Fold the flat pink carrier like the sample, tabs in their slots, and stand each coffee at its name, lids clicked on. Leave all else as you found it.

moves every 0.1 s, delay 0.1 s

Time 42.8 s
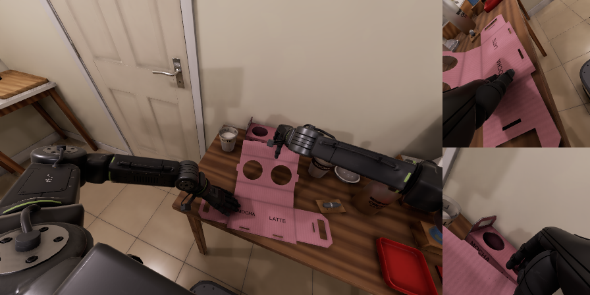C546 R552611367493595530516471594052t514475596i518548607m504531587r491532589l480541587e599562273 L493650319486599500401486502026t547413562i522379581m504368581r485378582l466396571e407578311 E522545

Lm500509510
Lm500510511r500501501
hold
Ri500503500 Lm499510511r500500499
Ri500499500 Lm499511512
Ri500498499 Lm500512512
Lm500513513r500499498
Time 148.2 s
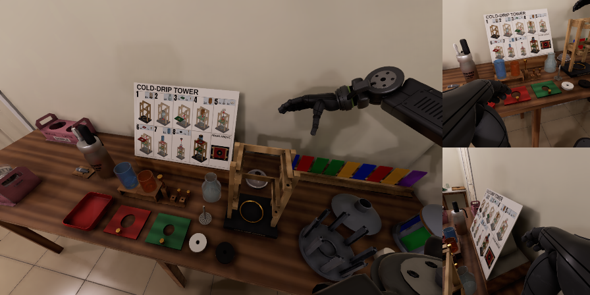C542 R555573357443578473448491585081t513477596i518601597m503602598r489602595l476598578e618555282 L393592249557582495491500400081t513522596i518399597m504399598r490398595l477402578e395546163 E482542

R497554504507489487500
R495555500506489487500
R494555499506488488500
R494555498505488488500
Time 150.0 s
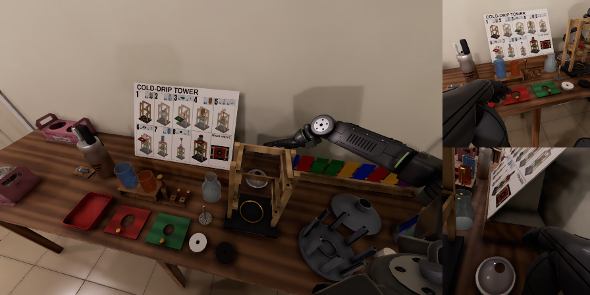C542 R548620361477594474425500566081t513477596i518601597m503602598r489602595l476598578e609571294 L393592250557582495491500400081t513522596i518399597m504399598r490398595l477402578e395546163 E482542

R473540509
R478538506
R485536504
R492533502
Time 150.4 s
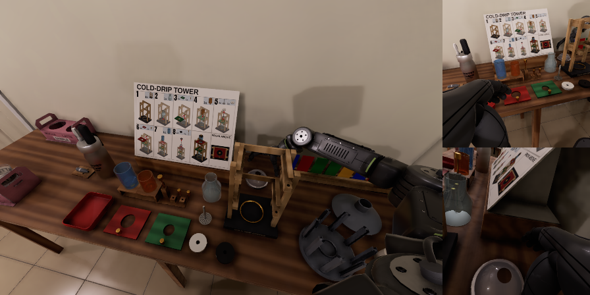C542 R540634364477594474425500566081t513477596i518601597m503602598r489602595l476598578e603578299 L393592249557582495491500400081t513522596i518399597m504399598r490398595l477402578e395546163 E482542

R497531500
R500524500
R500515499
hold
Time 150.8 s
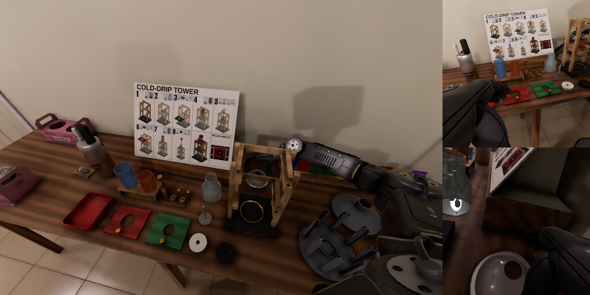C542 R538644365477594474425500566081t513477596i518601597m503602598r489602595l476598578e600582300 L393592249557582495491500400081t513522596i518399597m504399598r490398595l477402578e395546163 E482542

hold
hold
R501499499
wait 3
R501498499
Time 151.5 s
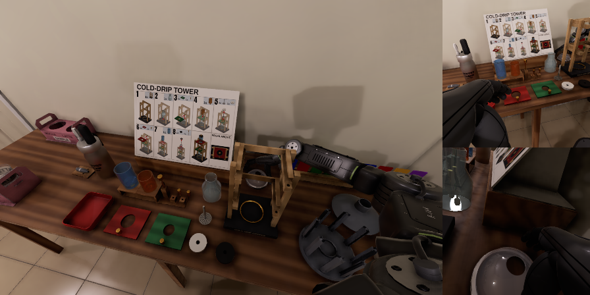C542 R538644365477594474425500566081t513477596i518601597m503602598r489602595l476598578e600582300 L393592249557582495491500400081t513522596i518399597m504399598r490398595l477402578e395546163 E482542

hold
hold
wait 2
Rt500505503i500496503m500494504r501496503l500495504
Rt500511507i500490507m500488507r501490507l500490508
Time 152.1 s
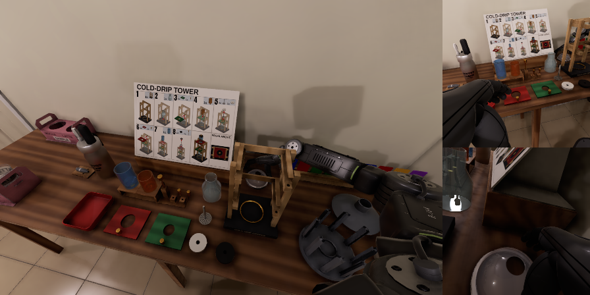C542 R539644365477594474425500566081t513478597i518600597m503601599r489601595l477597579e600582299 L393592249557582495491500400081t513522596i518399597m504399598r490398595l477402578e395546163 E482542

Rt500511506i500489507m500487506r500489507l500490508
Rt500509505i500487506m500487504r500488505l500492505
Rt500507503i500492503m500495501r500489502
Rm500496501r500496501l500498501
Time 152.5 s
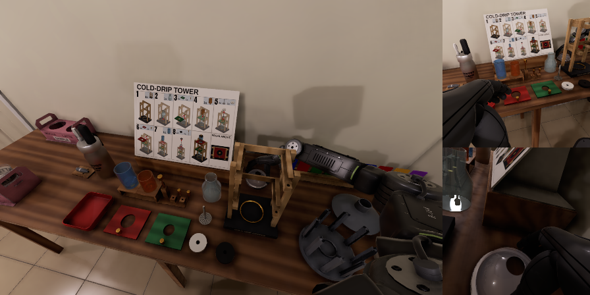C542 R539644365477594474425500566081t513489603i518587605m503586605r490587602l477585587e600582299 L393592249557582495491500400081t513522596i518399597m504399598r490398595l477402578e395546163 E482542

Rt500504501i500496500m500497500r500496500
Rt500503501l500501500
Rt500505501i500498501m500499500r500495500l500498501
Rt500510502i500497501l500496502
